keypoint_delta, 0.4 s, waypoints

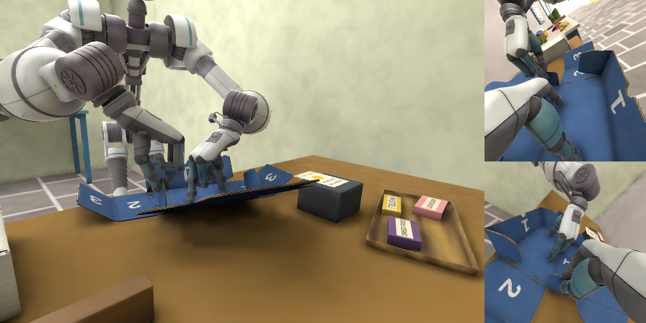R -169 195 568, 4 100 -8, 87 0 49, 0, tips 20 50 152, 25 68 155, 9 54 87. L -86 256 695, -1 100 -1, 55 1 84, 75, tips 21 9 152, 22 -117 156, 9 -55 82. Base. Camera 276, 1 24 97, 100 -4 0

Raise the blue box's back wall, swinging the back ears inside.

R474510551515495475515495476t503512496i502488495m500500495 L502512502491500485508499510t501492502i499499500m500499501 B500500500
